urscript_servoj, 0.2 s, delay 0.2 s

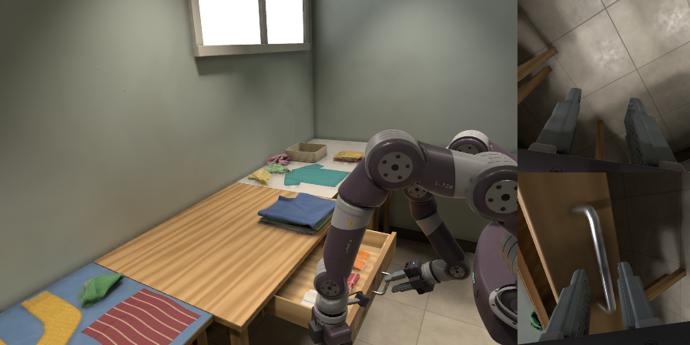R joints 2 61 63 90 -2 -90 -91, 371 -193 719, 82 0 -57, -57 -1 -82, 30. L joints 18 35 28 102 0 15 32, 398 296 827, 0 0 -100, -76 64 0, 46. Torso joints 707. Base. Camera 173 857 1485, 53 -78 -32, -84 -54 -7
servoj([0.0349, 1.0621, 1.1025, 1.5772, -0.0268, -1.5632, -1.5960]) # right
rq_move(174) # right
servoj([0.3083, 0.6098, 0.4802, 1.7870, 0.0028, 0.2589, 0.5589]) # left
rq_move(131) # left
set_torso([0.707])
set_base([0.000, 0.000, 0.0000])

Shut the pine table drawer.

servoj([0.0278, 1.1035, 1.0602, 1.5149, -0.0210, -1.4981, -1.5907]) # right
